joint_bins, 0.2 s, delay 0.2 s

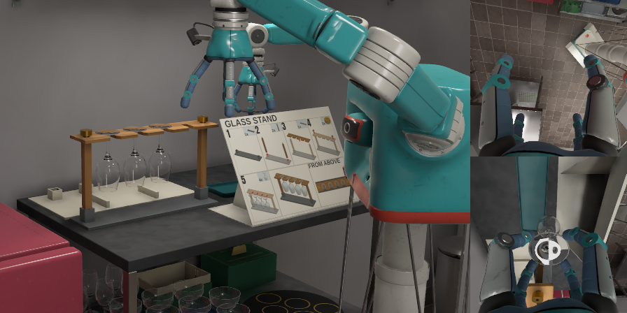R joints 92 111 -90 109 107 -87 -67, 336 -528 265, 0 1 -100, 14 99 1, 60, tips 0 -37 123, 37 0 123, 0 37 123, -37 0 123. L joints 104 80 -70 84 -69 114 -58, 435 398 436, 0 0 -100, 0 -100 0, 126, tips 0 73 123, 73 0 123, 0 -73 123, -73 0 123. Torso joints 514. Base. Camera 478 1721 656, -4 -97 -23, -100 4 3

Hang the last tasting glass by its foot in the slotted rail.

137 111 126 125 130 127 144 92 128 128 128 128 128 128 128 128 128 128 128 128 128 128 128 128 128 128 128 255 128 128 128 128 128 128 128 128 128 128 128 128 128 128 128 128
